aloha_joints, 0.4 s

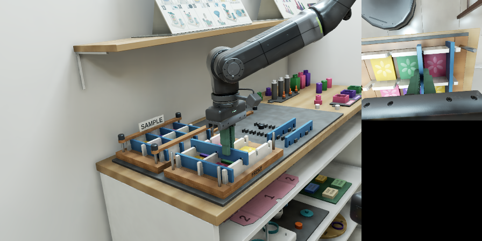R joints -71 31 81 0 69 49, 282 446 81, 0 0 -100, -38 92 0, 7. Torso joints 327. Base. Camera -386 845 414, 88 -36 -30, -40 -91 -9
[-1.239, 0.534, 1.410, 0.000, 1.197, 0.848, 0.06, 0.327, 0.000, 0.000, 0.000]

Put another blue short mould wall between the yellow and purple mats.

[-1.240, 0.551, 1.432, -0.001, 1.157, 0.848, 0.00, 0.327, 0.000, 0.000, 0.000]
